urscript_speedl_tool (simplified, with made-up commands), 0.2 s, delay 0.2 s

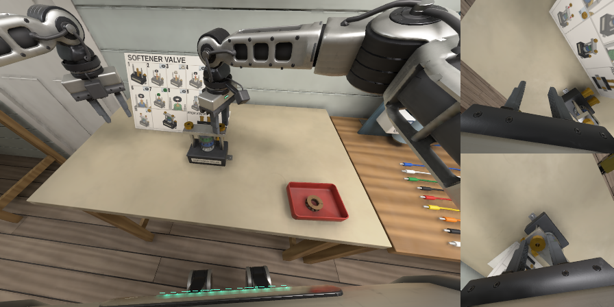R -30 315 377, 0 100 0, -55 0 -84, 38. L -339 280 384, 0 100 0, 86 0 50, 46. Base. Head -3 50. Camera 475, 0 77 64, 100 0 0

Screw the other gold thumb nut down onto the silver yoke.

right: speedl(in_tool([0.000, 0.000, 0.000, 0.00, 0.00, -2.24]), a=5)
right: rq_move(167)
left: speedl(in_tool([0.000, 0.000, 0.000, 0.00, 0.00, 0.00]), a=5)
left: rq_move(149)
set_base([0.000, 0.000, 0.00])
set_head([0.00, 0.00])
